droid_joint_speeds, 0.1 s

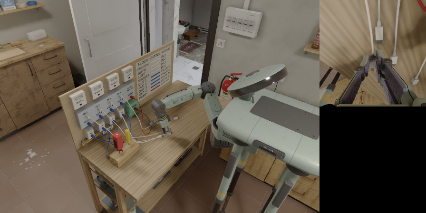R joints 51 103 -85 122 107 -102 -166, 588 28 851, -14 -21 -97, 84 -54 0, 13. Torso joints 593. Base. Camera -51 908 1919, 49 -62 -62, -78 -63 1

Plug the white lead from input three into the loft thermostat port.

[0.07, 0.26, 0.16, -0.47, 0.56, -0.03, 1.10, 1.00, -0.004, 0.000, 0.000, 0.00]
